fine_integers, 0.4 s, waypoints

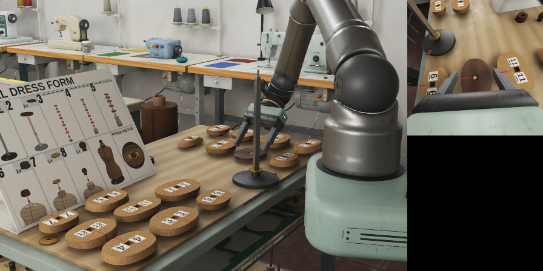R 294 -413 47, 36 61 -71, 86 -51 0, 84. Base. Camera 147 1045 492, 18 -94 -27, -98 -19 -1
29367,-41288,4732,-22523,-12910,-9347,8419,0,0,0

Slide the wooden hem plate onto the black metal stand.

29424,-41186,3169,-22549,-12915,-9347,8419,1,1,0
